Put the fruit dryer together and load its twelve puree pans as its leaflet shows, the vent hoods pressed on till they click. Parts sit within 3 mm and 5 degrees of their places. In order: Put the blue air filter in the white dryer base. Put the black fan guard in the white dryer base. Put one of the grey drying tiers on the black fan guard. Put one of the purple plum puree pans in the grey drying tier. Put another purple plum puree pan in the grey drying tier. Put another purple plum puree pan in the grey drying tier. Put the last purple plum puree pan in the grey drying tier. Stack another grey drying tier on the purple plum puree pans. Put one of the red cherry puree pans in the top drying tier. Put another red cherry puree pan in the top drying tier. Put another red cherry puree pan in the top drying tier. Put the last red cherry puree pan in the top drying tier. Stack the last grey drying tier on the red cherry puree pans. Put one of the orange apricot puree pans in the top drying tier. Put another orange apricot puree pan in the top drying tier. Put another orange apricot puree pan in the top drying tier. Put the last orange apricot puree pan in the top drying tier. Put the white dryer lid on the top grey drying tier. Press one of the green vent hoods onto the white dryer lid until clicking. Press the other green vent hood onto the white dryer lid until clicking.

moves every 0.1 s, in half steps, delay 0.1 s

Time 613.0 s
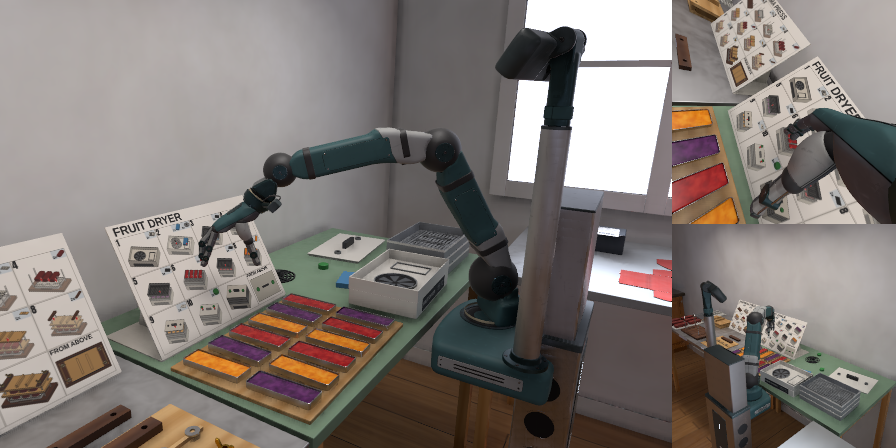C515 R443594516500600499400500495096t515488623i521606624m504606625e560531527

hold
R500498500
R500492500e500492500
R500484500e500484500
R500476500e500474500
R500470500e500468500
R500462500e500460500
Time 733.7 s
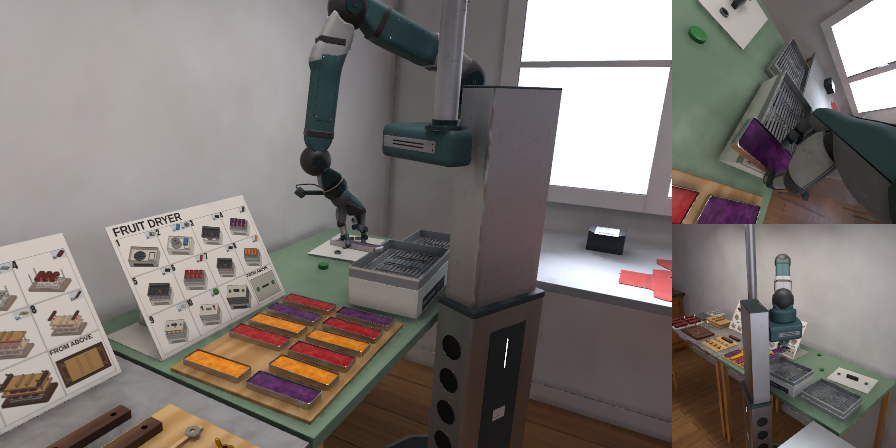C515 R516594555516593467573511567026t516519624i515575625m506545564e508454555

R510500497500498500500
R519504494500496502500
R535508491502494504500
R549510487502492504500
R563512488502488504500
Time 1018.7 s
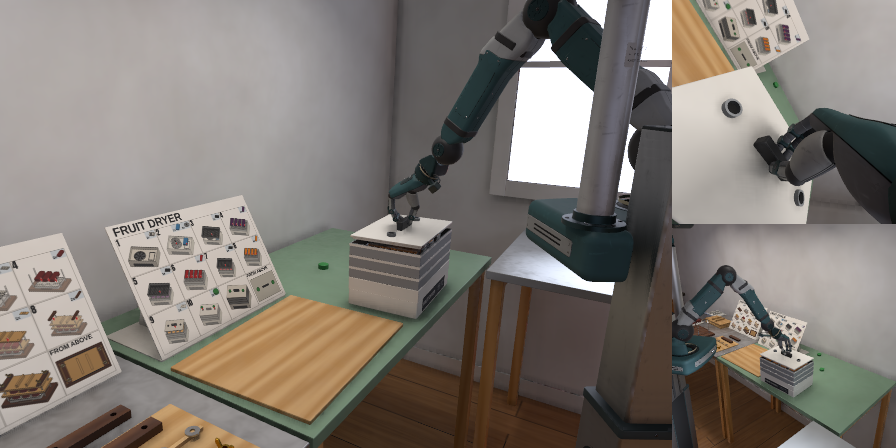C515 R549583572514595527411500545010t515534624i523558625m505558625e604461508

R502514500
R502514500
R500510500
R500506498
R500502498
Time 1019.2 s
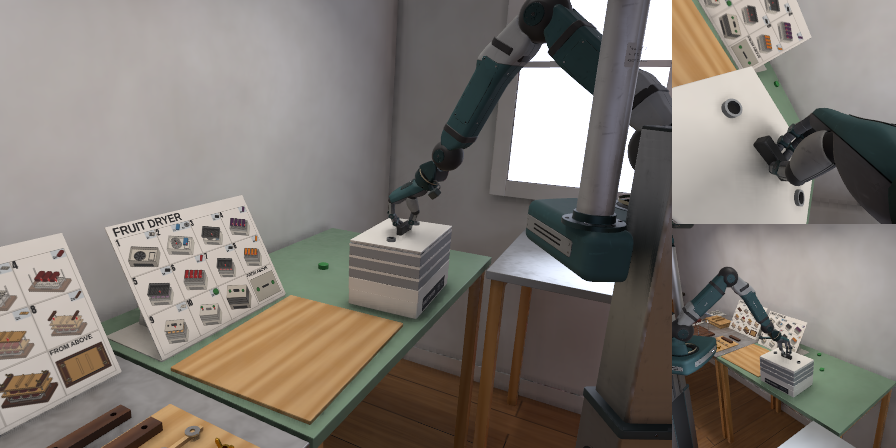C515 R549586572513595527411499545010t515534624i523558625m505558625e603463510

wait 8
R500500500t500515495i499492497m500492496
Rt500499500i500499500m500499500
Rt500498500i500502500m500502500
Rt500497500i500504500m500504500
Rt500491500i500511500m500511500
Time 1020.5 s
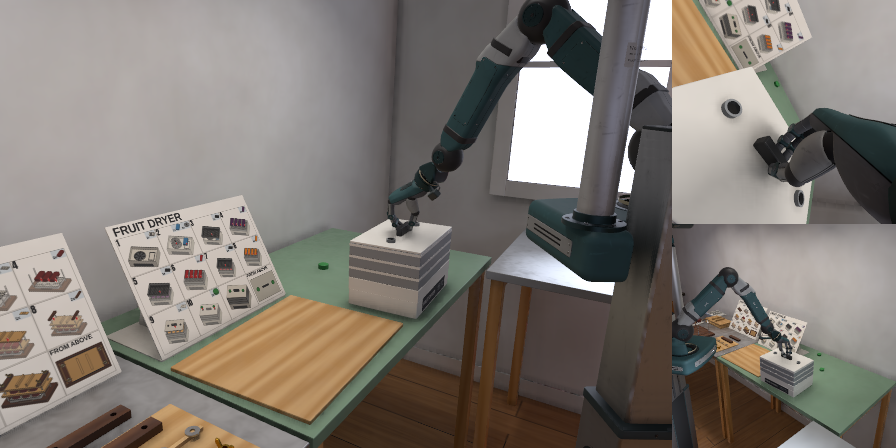C515 R549587572513595528411499545014t515531624i523560625m505560626e603463510

Rt500486500i500515500m501515500
Rt500490500i500510500m501511500
Rt500496500
Rm501501500
R502500500
R502496500
R500488500
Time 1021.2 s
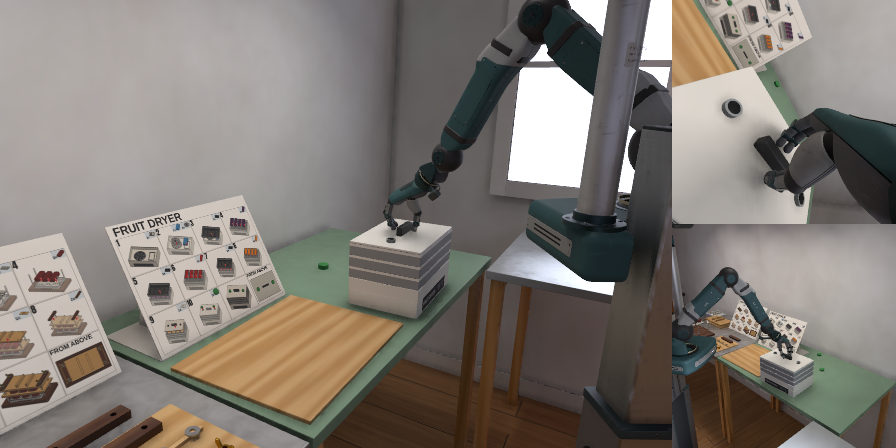C515 R549587572513595528411499545039t515519624i523574625m506574626e603463510

R500474500
R500460500
R500452500
R502452498
R502460500
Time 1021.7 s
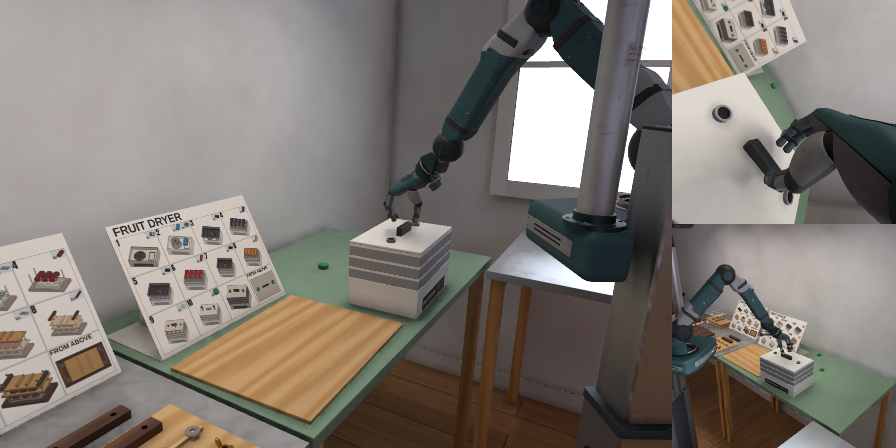C515 R549580572513595528411499545039t515519624i523574625m506574626e606459507

R500472500
R500484500
hold
hold
hold
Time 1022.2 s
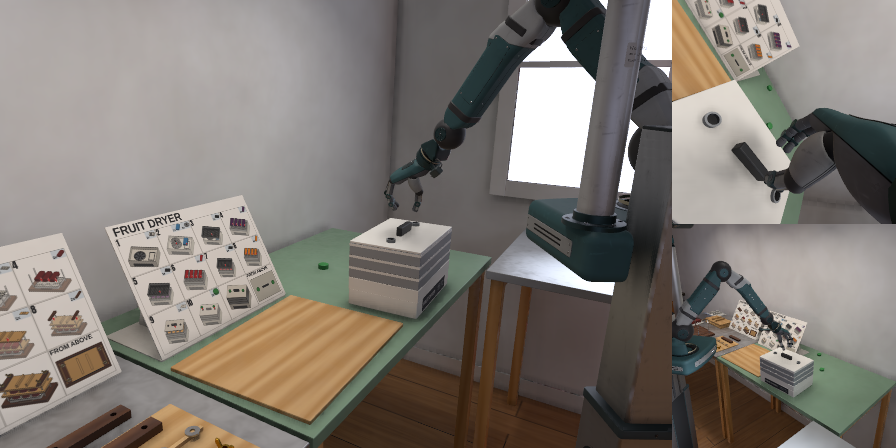C515 R549573572513595528411499545039t515519624i523574625m506574626e608455504

hold
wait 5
B503500502
B513500508
B528500518
B542501527
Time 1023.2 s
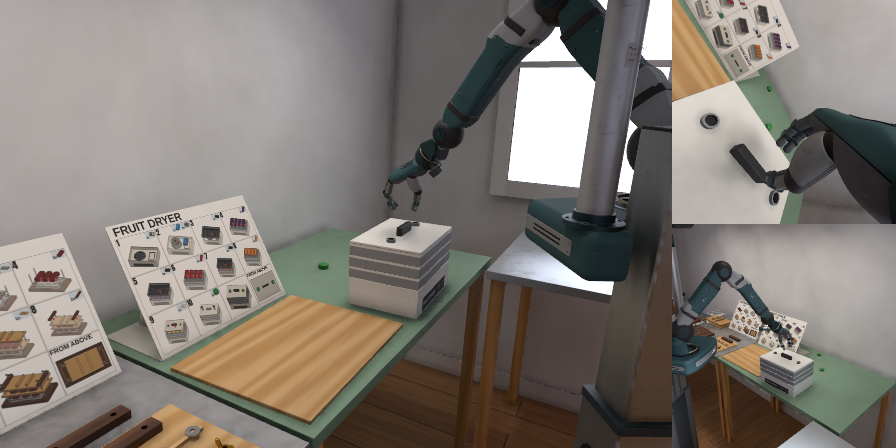C515 R548573573513595528410499544039t515519624i523574625m506574626e608455506

B553502534
R498502502 B561502538
B564502539
B562502539
B557502536
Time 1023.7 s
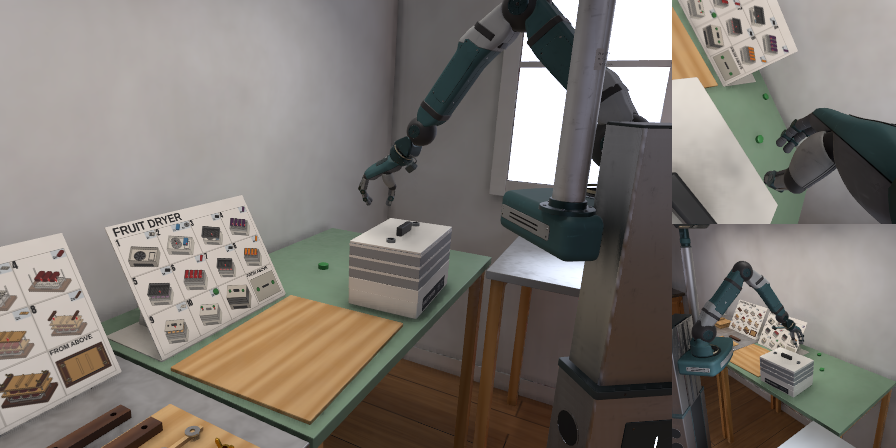C515 R533573587509595529406499534039t515519624i523574625m506574626e600455528

B548502530
B536501522
B521500512
R502496498
hold
